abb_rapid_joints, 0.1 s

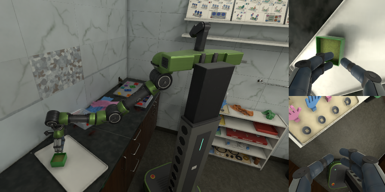R joints 45 27 99 15 -109 125, 440 -605 139, -28 -21 -94, -92 -23 33, 12, tips 0 -15 145, 12 14 147, -12 14 146. L joints 82 48 52 20 -103 84, 158 865 80, -32 10 -94, 89 -30 -34, 14, tips 0 16 145, 12 -15 147, -12 -15 147. Torso joints 637. Base. Camera -691 725 866, 79 -40 -46, -43 -90 6
T_ROB_R: MoveAbsJ [44.8,26.9,98.8,15.5,-108.6,124.6], vmax, fine, tool0;
T_ROB_R: g_MoveTo 12.3;
T_ROB_R: Set_thumb [0.0,-15.4,145.1];
T_ROB_R: Set_index [11.5,13.8,146.7];
T_ROB_R: Set_middle [-11.5,14.1,146.4];
T_ROB_L: MoveAbsJ [82.5,47.7,52.0,20.5,-103.1,83.5], vmax, fine, tool0;
T_ROB_L: g_MoveTo 14.4;
T_ROB_L: Set_thumb [0.0,16.4,145.4];
T_ROB_L: Set_index [11.5,-15.0,146.7];
T_ROB_L: Set_middle [-11.5,-15.1,146.6];
Set_torso [637.1];
Set_base [0.0,0.0,0.0];

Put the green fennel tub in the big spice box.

T_ROB_R: g_MoveTo 12.9;
T_ROB_R: Set_thumb [0.0,-16.2,145.9];
T_ROB_R: Set_index [11.5,13.3,146.4];
T_ROB_R: Set_middle [-11.5,14.4,146.4];
T_ROB_L: MoveAbsJ [82.6,48.2,49.9,20.2,-101.2,82.5], vmax, fine, tool0;
T_ROB_L: g_MoveTo 14.5;
T_ROB_L: Set_thumb [0.0,16.2,146.0];
T_ROB_L: Set_index [11.5,-15.1,146.7];
T_ROB_L: Set_middle [-11.5,-15.2,146.5];
Set_base [0.0,-0.2,0.0];
